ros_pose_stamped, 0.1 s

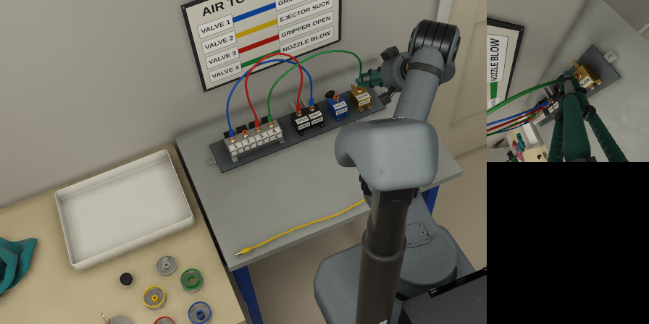R 699 -222 104, 67 30 -68, 3 -93 -38, 11. Base. Camera -339 367 1403, 57 -11 -81, -35 -93 -13
pose: {position: {x: 0.6986, y: -0.2216, z: 0.1035}, orientation: {x: -0.915, y: 0.055, z: -0.355, w: 0.185}}
gripper: {position: 0.0111}
base: {forward: 0.0000, left: 0.0000, turn_left: 0.000}

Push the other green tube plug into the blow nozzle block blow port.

pose: {position: {x: 0.6973, y: -0.2211, z: 0.0995}, orientation: {x: -0.915, y: 0.055, z: -0.355, w: 0.185}}
gripper: {position: 0.0004}
